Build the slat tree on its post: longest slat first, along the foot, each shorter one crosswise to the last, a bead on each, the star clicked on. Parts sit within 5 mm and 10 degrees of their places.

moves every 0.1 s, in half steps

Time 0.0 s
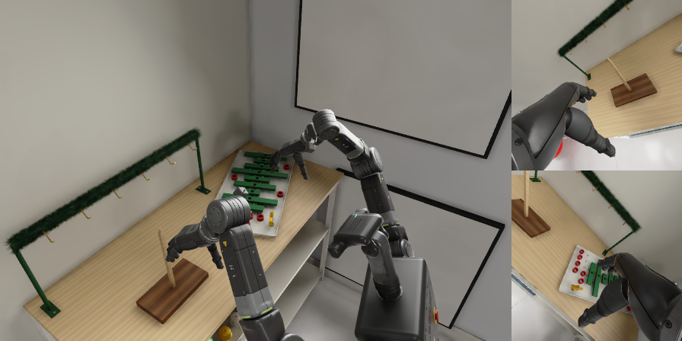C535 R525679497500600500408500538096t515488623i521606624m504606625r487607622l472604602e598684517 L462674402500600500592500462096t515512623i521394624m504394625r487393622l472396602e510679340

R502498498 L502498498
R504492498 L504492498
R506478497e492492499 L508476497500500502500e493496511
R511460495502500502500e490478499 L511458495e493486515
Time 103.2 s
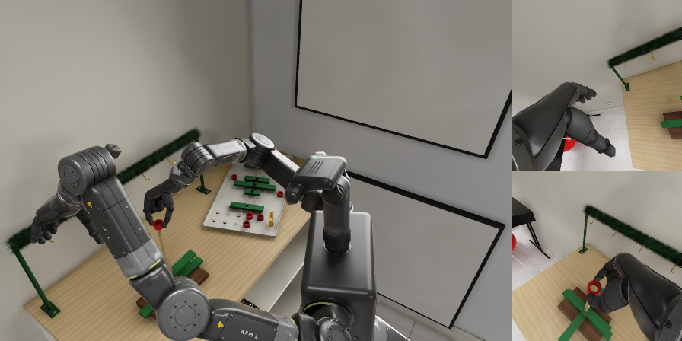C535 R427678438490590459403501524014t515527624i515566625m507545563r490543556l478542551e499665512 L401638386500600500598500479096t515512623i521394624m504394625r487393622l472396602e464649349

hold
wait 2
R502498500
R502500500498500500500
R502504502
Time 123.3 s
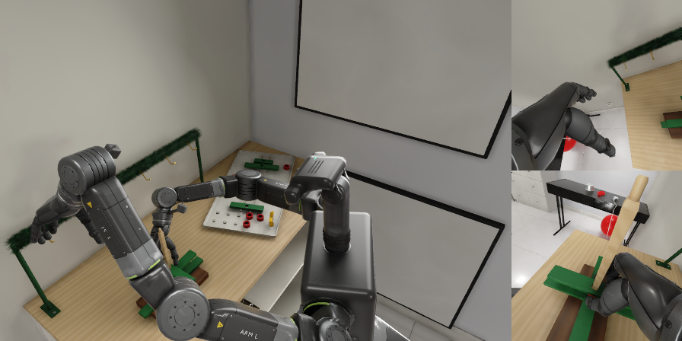C535 R427728438534591476443499418023t515521624i515573626m507544568r490543559l478541552e491698507 L401638386500600500598500479096t515512623i521394624m504394625r487393622l472396602e464649350

Rm500500506r500498506l501499506
Ri500499500m500499504
Rm500500503r500499505l500499504
Rr500500502l500500502
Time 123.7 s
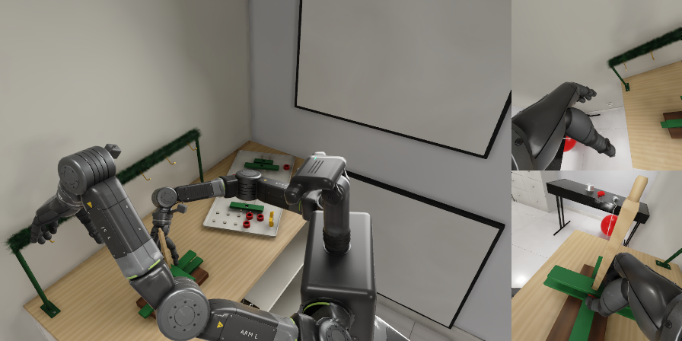C535 R427728438534591476443499418022t515521624i515573625m506543573r490540565l478539559e491698507 L401637386500600500598500479096t515512623i521394624m504394625r487393622l472396602e464649350

Rm500500501
hold
R496490504
R485478511
R477462528500504500500
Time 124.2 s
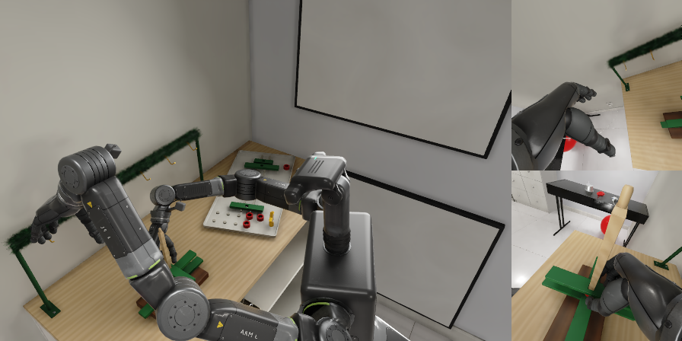C535 R425725440534591476443499418022t515521624i515573626m506543574r490541566l478539559e490697506 L401637386500600500598500479096t515512623i521394624m504394625r487393622l472396602e464649350

R473450550500510500500
R493454574500520500500
R529470593500530500500e559490580
R565492600500536500500e594504609
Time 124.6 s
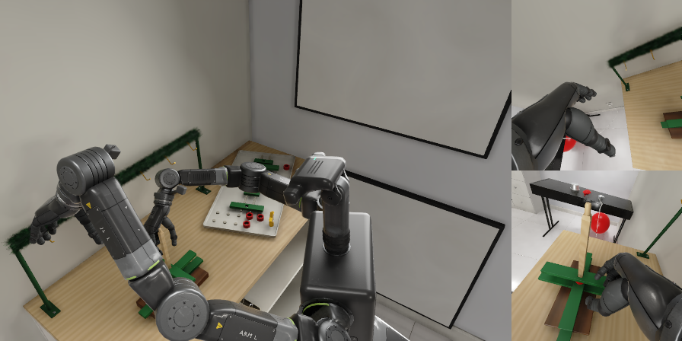C535 R426718454530591471431500428022t515521624i515573626m506543574r490541566l478539559e494694512 L401638386500600500598500479096t515512623i521394624m504394625r487393622l472396602e464649350

R583506600500538500500e614510611
R590516593500536500500e623512598
R594522589500536500500e629510584
R592524585500536500500e636506571
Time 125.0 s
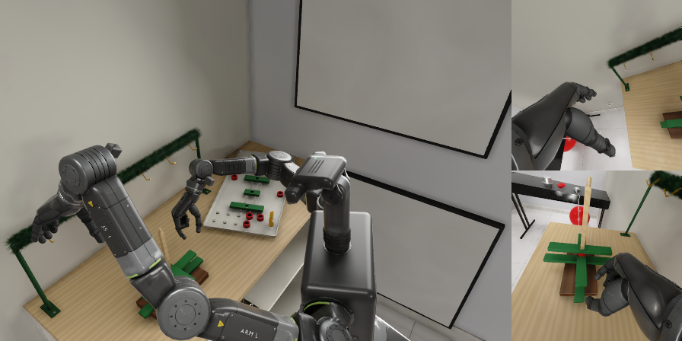C535 R441721470522591465417499444022t515521624i515573626m506543574r490541566l478539559e518695532 L401637387500600500598500479096t515512623i521394624m504394625r487393622l472396602e464649350

R593524583498536498500e637502557
R595526583500536498500e642494545
R595526583500536498500e647488534
R595526581500534500500e647480520
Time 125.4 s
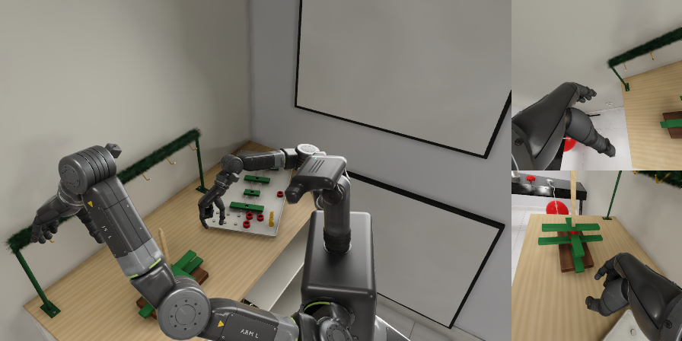C535 R460727488512591460405499469022t515521624i515573626m506543574r490541566l478539559e546695542 L401637387500600500598500479096t515512623i521394624m504394625r487393622l472396602e464649350

R595528581500534498500
R593530581500534498500
R593534581500534498500
R587540574500532500500
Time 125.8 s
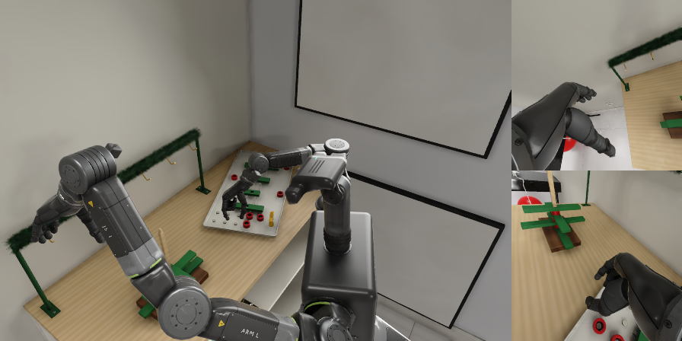C535 R478734504503591458400500492022t515521624i515573626m506543574r490541566l478539559e574689541 L401637387500600500598500479096t515512623i521394624m504394625r487393622l472396602e464649350

R578544566500530500500
R562546550500524500500
R543540536500516500500
R524530520500508498500
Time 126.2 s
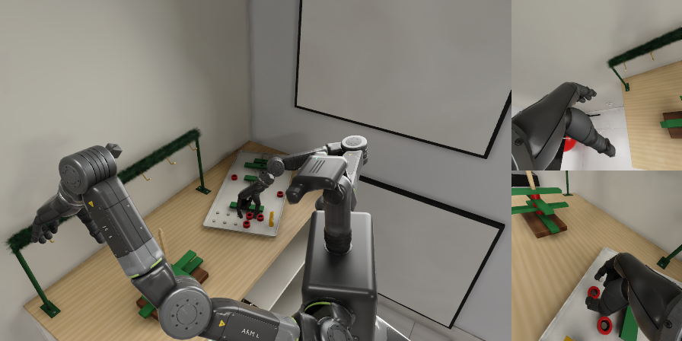C535 R489742514497591458400499506022t515521624i515573626m506543574r490541566l478539559e590683536 L401637386500600500598500479096t515512623i521394624m504394625r487393622l472396602e464649350

hold
R502502500
hold
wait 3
R498498496
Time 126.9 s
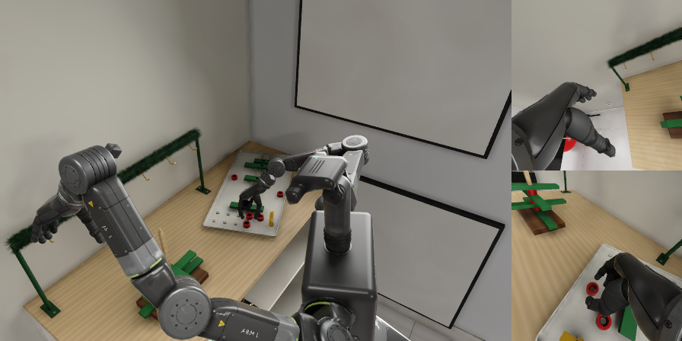C535 R489744515497591458400500507022t515521624i515573626m506543574r490541566l478539559e591683536 L401637387500600500598500479096t515512623i521394624m504394625r487393622l472396602e464649350

hold
hold
hold
R492508497
R482518496
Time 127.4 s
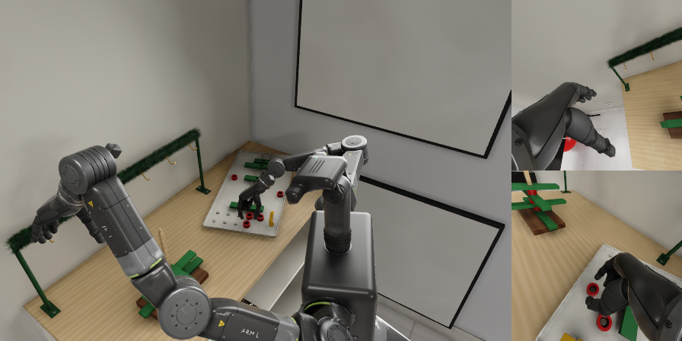C535 R489744514497591458400500507022t515521624i515573626m506543574r490541566l478539559e590683536 L401637386500600500598500479096t515512623i521394624m504394625r487393622l472396602e464649350

R484530497
R492534497
R500532500
R500522498
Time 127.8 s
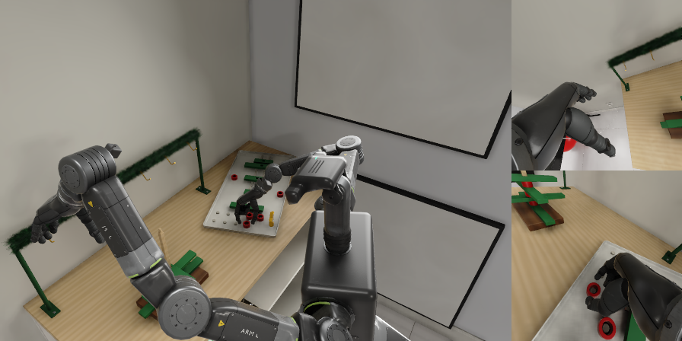C535 R486750514497591458400500507022t515521624i515573626m506543574r490541566l478539559e586684538 L401638387500600500598500479096t515512623i521394624m504394625r487393622l472396602e464649350

R502512498
hold
hold
Rt500502500i500497500
Rt500504500i500494500
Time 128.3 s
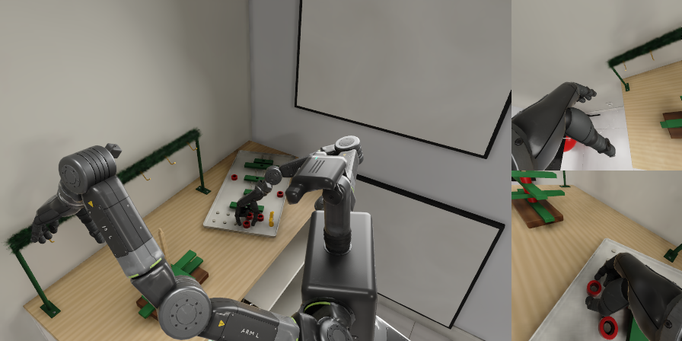C535 R486752514497591458400500507022t515521624i515573626m506543574r490541566l478539559e586685538 L401637386500600500598500479096t515512623i521394624m504394625r487393622l472396602e464649350

Rt500504500
Rt500504500i500494500
Rt500503500i500494500
Rt500501500i500499499
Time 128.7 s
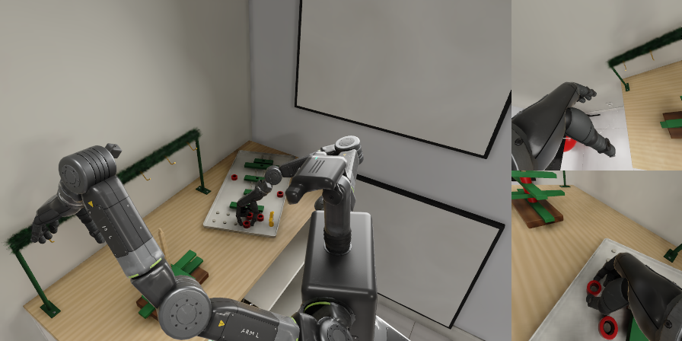C535 R486752514497591458400500507015t515525624i515566626m506543574r490541566l478539559e586684538 L401637386500600500598500479096t515512623i521394624m504394625r487393622l472396602e464649350

Rt501503499i501495498
Rt501508498i501492497m500500497r500500498l501500498
Rt501512497i502489497r500500497
Ri501490498m500500497l501500497
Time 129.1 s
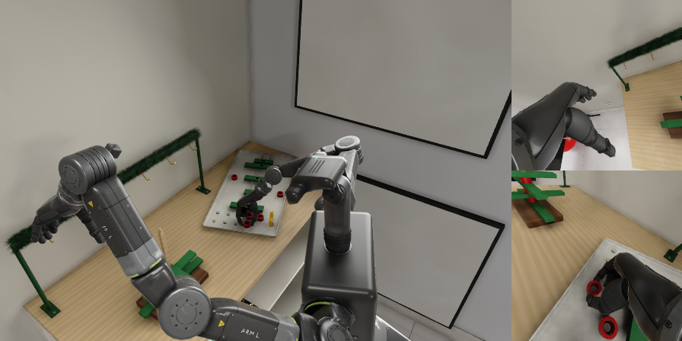C535 R486752514497591458400500507014t515525624i515565625m506544572r490541564l479539558e586684538 L401637387500600500598500479096t515512623i521394624m504394625r487393622l472396602e464649350

Rm500500497r500500497
Rm500500497r500500497l501500498
Rt500510498i501489497m500500497l500500498
Rm500500497r500500497l500500498
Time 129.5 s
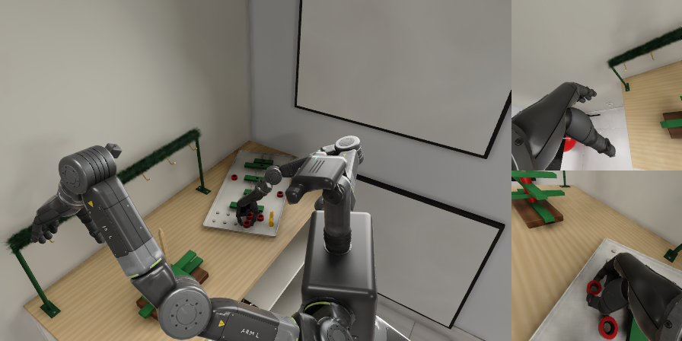C535 R486752514497591458400500507014t515526624i515565625m507544568r490540561l479539555e586684538 L401637387500600500598500479096t515512623i521394624m504394625r487393622l472396602e464649350

R500486498
R500468498m500500497r500501497l500501498
R495444491500502502500
R488426479
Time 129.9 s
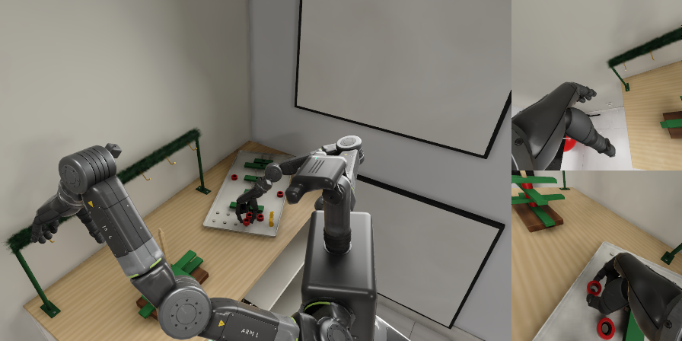C535 R486747514497591458400500507014t515525624i515565625m507544565r490541558l479540553e587684537 L401638387500600500598500479096t515512623i521394624m504394625r487393622l472396602e464649350

R473412463500502500500i502490497m500501498r500501498l500501498
R459406448500502500500
R446408435500504500500
R442412428500506500500r499501499l500501500
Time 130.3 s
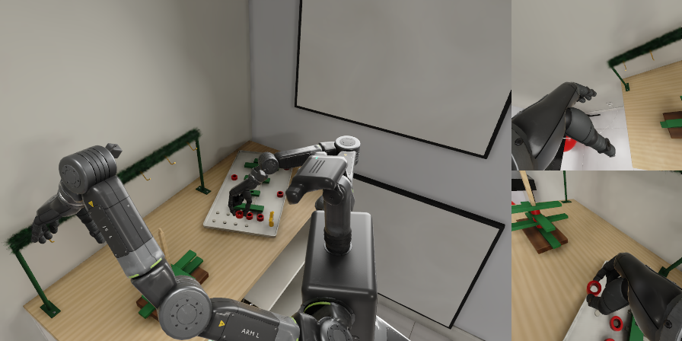C535 R480732507496591458400500509014t515525624i516564625m507545563r490542556l478541551e582685539 L401637386500600500598500479096t515512623i521394624m504394625r487393622l472396602e464649350

R439414426500506500500
R439416424500506500500
R437416422500506500500e380520513
R437418422500506500500e369508502
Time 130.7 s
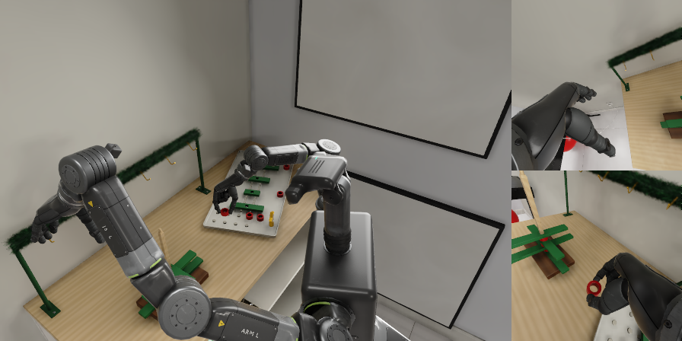C535 R468716493495591458401500513014t515525624i516564625m507545563r490543556l478542551e562691543 L401638387500600500598500479096t515512623i521394624m504394625r487393622l472396602e464649350

R437420420500506500500e364496491
R437422418500506500500
R435422420
R435422420500506502500
